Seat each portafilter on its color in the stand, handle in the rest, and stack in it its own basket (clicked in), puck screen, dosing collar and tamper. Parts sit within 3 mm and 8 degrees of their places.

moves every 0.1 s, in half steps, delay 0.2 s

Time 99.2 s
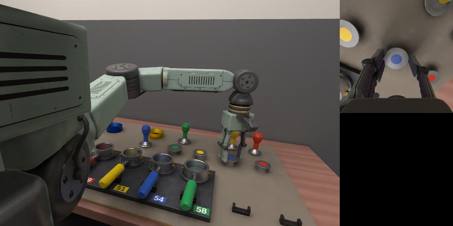C516 R558571390500600500597500525051e467515388

R462446487
R434444478
R413458471
R402476465
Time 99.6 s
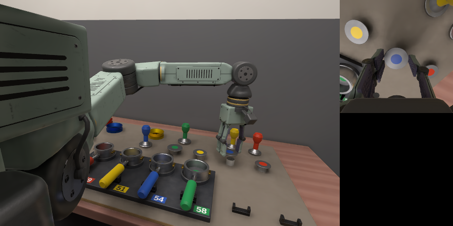C516 R552562388500600500597499525051e460509387

R399490466
R398496466
R396500465
R396502463
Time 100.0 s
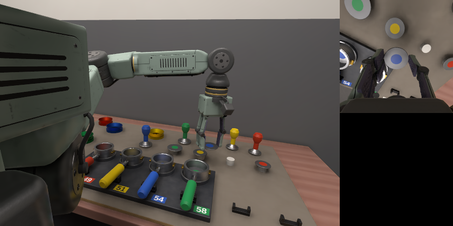C516 R531557381501600501597499525051e438508384

R400504464
R405506468
R426510475
R451512483
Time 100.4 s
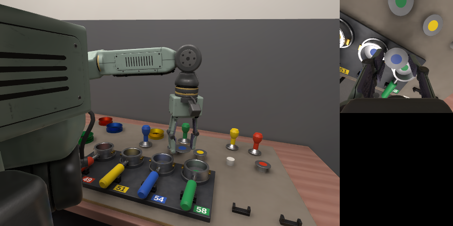C516 R509558373501600501597499525051e417510376

R475514492
R492514497
R500510500
hold
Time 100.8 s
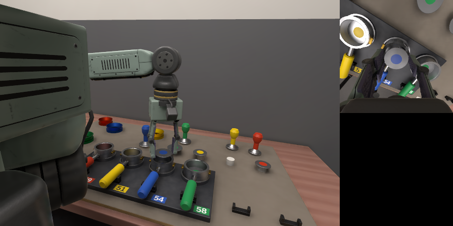C516 R500560370501600501597499525051e410513373

hold
hold
R500506500
R500510500
R500510500
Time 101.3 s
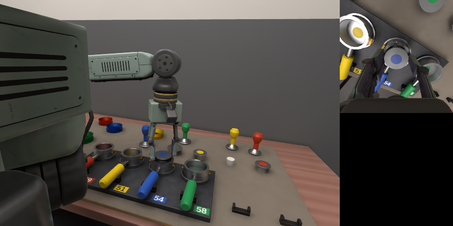C516 R500561370500600500597500525051e411514373

R500506500
R500504500
R500502500500500500506
hold
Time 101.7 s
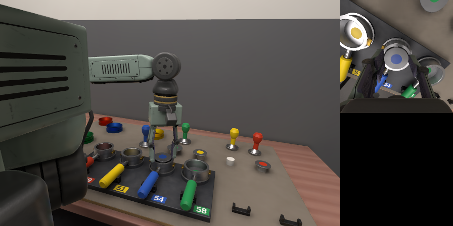C516 R500563370500600500597500525051e411514373

hold
hold
hold
hold
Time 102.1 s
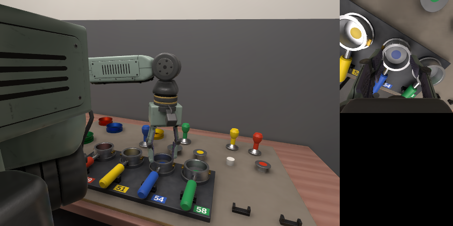C516 R500563370500600500597500525057e411514373

R513490511
R530482523
R553484543500500500503
R571492558
R581498567
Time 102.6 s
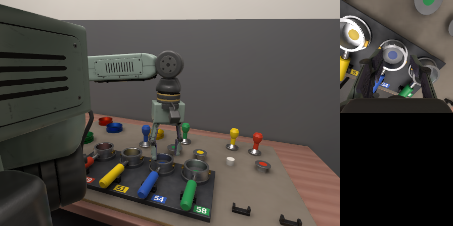C516 R504561373500600500597500525057e417513377

R583502568
R581506565
R578514562
R556522546
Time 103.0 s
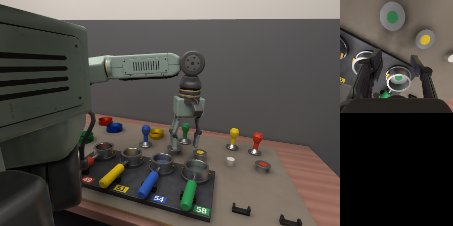C516 R522561388500600499597500525060e435512384

R533526528
R513516513
R503506503
hold
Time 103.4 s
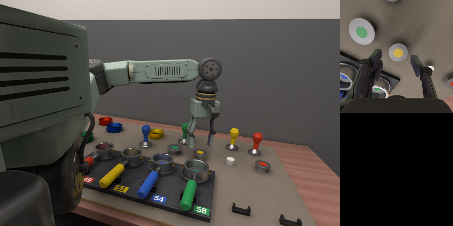C516 R532565396500600500597500525060e443514387

hold
R500510500
R500520500
R500526500
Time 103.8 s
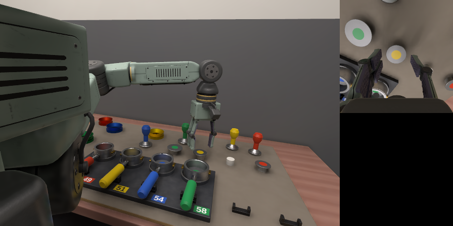C516 R532566396500600500597500525060e443514387

R500524500
R500516500
hold
R500502500
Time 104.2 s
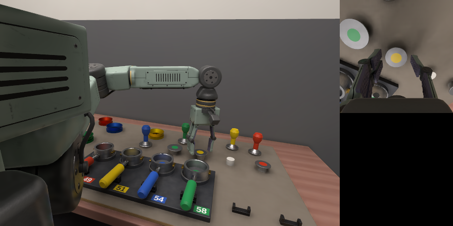C516 R532571396500600500597500525060e443517387

R500500500500500500486
hold
hold
hold
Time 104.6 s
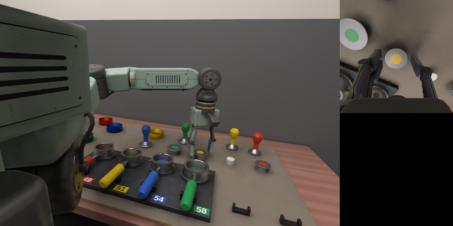C516 R532571396500600500597500525057e443517387

hold
hold
R498498499
R494480498
R487460496
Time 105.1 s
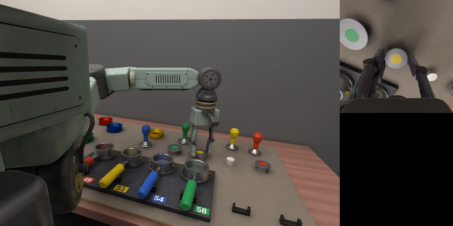C516 R532571396500600500597500525048e442517387

R465446486
R438446477
R417460472
R403476468
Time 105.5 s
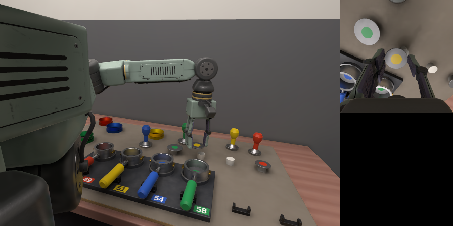C516 R525561393500600501597499525048e435512384

R399490466
R399498466
R398502466
R400500464e407494431
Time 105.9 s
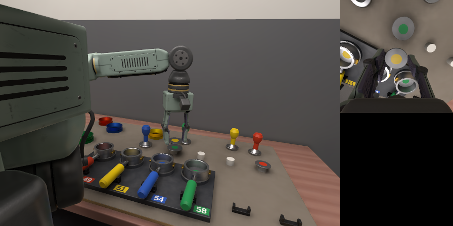C516 R503557386501600501597499525048e415512375

R402502465e410482417
R406506466e416496417
R430510476
R453512484
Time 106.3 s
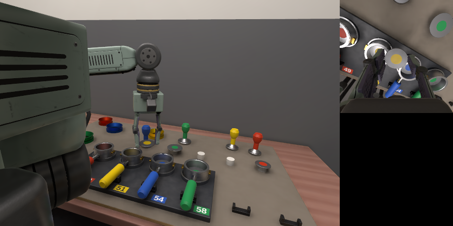C516 R482558379501600501597499525048e395512359

R477514492
R492514497
R500510500
hold
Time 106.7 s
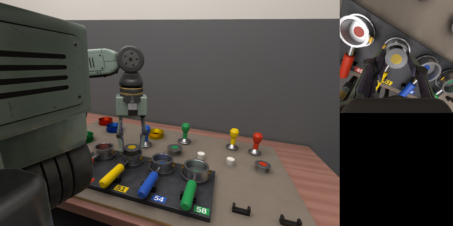C516 R476561376501600500597499525048e390515353

hold
hold
R500504500
R500510500
R500510500
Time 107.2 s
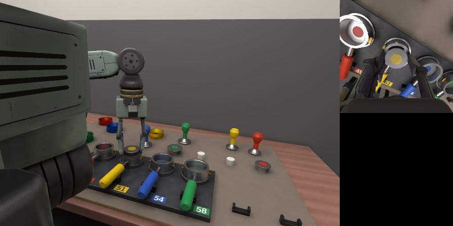C516 R476562376500600500597500525048e390515354

R500506500
hold
R500502500500500500506
hold
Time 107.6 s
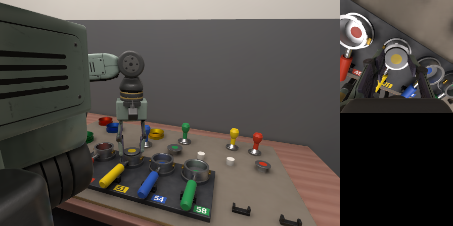C516 R476563376500600500597500525048e390516354

hold
hold
hold
hold
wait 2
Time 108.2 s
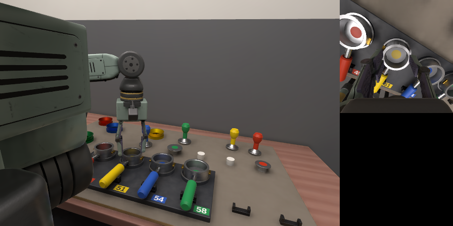C516 R476563377500600500597500525054e390516354

R515490511
R532482525500500500512
R555484544
R575492559
R586498565
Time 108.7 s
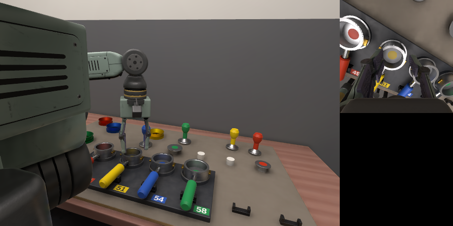C516 R481561380500600500597500525058e396513360

R588502565
R587506567
R580514563
R558522547
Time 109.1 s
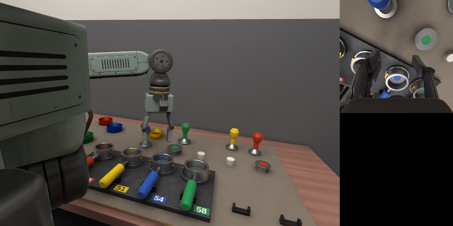C516 R499561394500600499597500525066e414511375

R535526527
R515518511
R505508504
hold
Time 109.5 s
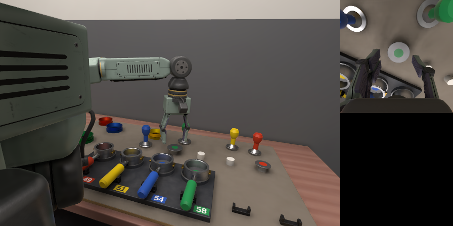C516 R510565403500600500597500525066e423513380

hold
R500510500
R500522500
R500526500
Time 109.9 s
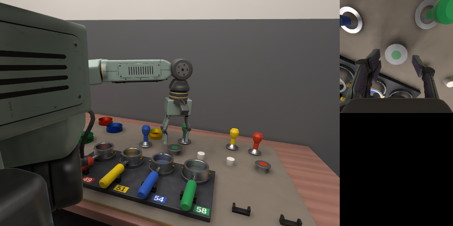C516 R510566403500600500597500525066e423513380

R500522500
R500514500
R500506500
R500502500
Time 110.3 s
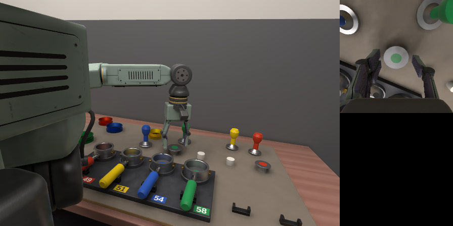C516 R510571403500600500597500525067e423516381

R500500500500500500487
hold
hold
R500500500
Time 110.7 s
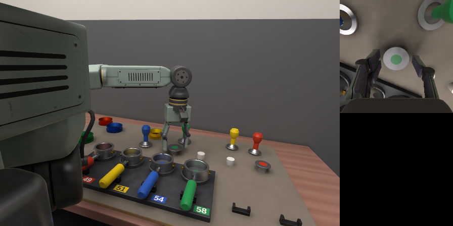C516 R510571403500600500597500525063e422516381

R500498500
R501482496
R503464491
R510450472
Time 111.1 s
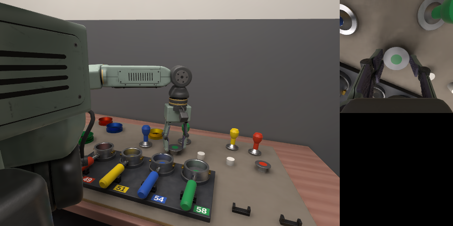C516 R510571403500600500597500525055e423515380

R519446449
R526456429
R531472413
R532488410
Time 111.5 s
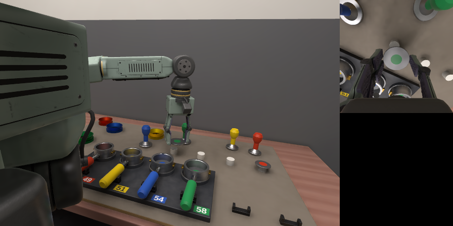C516 R513560395500600501597499525055e425509380

R533498408
R532502412
R529506419
R523508438
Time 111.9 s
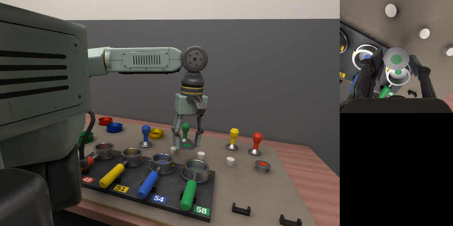C516 R520558375500600501597500525055e431504380

R515512461
R508514482
R502514494
R500510500
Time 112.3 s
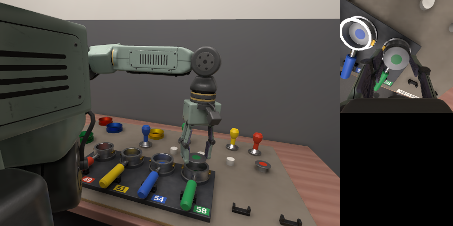C516 R524560363500600501597500525055e436503382

hold
R500500500
hold
hold
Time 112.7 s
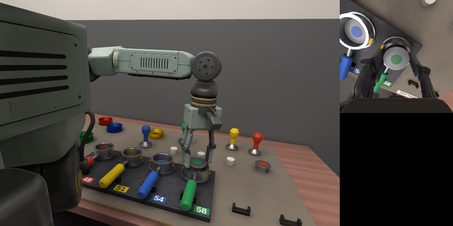C516 R524562363500600500597500525055e436503382

R500504500
R499510502
R499510502
R500506500
hold
R500500500500500500506
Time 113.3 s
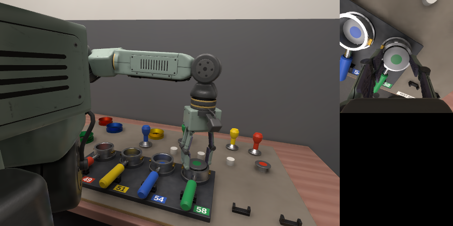C516 R524563363500600500597500525055e436504382

hold
hold
hold
hold
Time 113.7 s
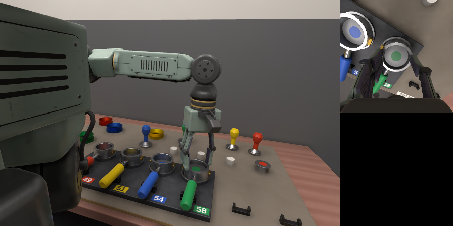C516 R524563363500600500597500525062e436504382

hold
R513492504
R532484511
R559484520e556506517
R580492527500500500496e580524525
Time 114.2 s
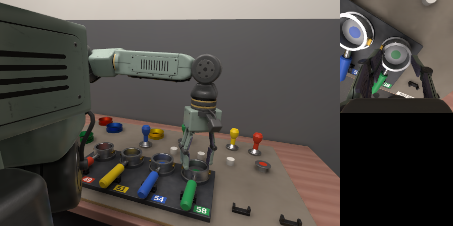C516 R526562364500600500597500525062e439503383

R593498531e592520520
R597500530e594508510
R597500530
R599500533
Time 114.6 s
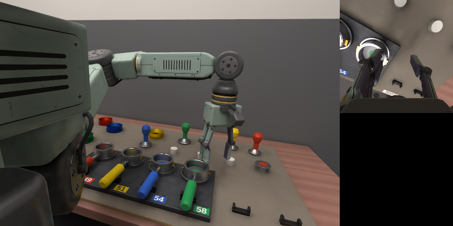C516 R543560370500600499597501525058e458507387

R598500535
R597502532
R594508529
R585514529
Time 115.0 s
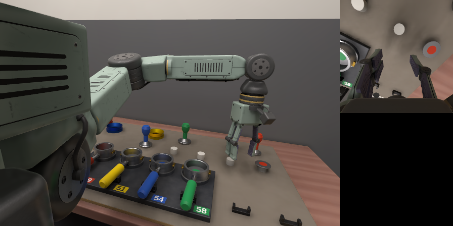C516 R564560377499600499597501525058e478508385

R563520521
R537524515
R516516508
hold
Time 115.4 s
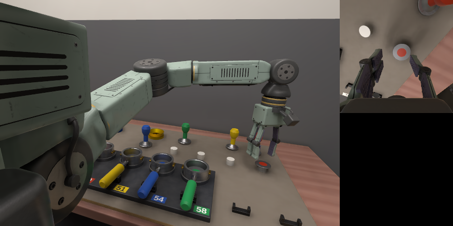C516 R580564382499600499597501525057e491512382

hold
hold
R500512500
R498522499
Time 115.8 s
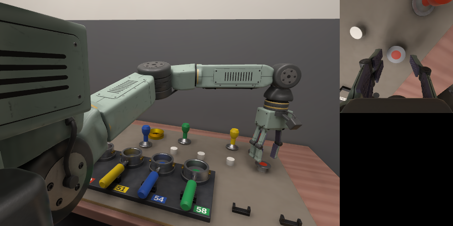C516 R581565382500600500597500525057e491512382

R498526499
R500522500
R501516498
R501508498
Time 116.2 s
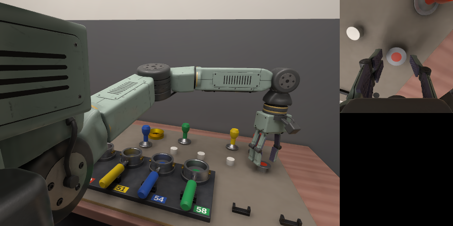C516 R581570382500600500597500525058e491514383

hold
R500500500500500500487
hold
hold
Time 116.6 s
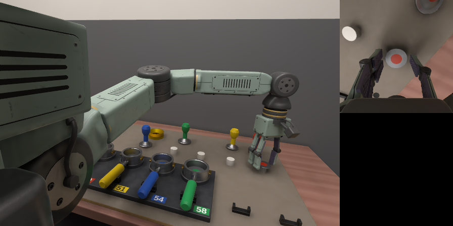C516 R581571382500600500597500525057e491515383

hold
R500496500
R496480501
R487460500
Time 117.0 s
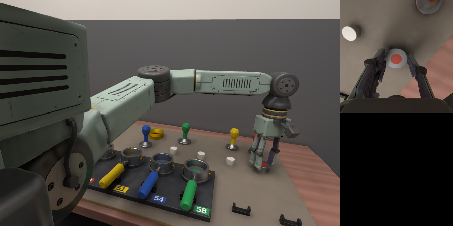C516 R581571382500600500597500525046e491515383

R460446501
R430446500
R411458502
R400476502
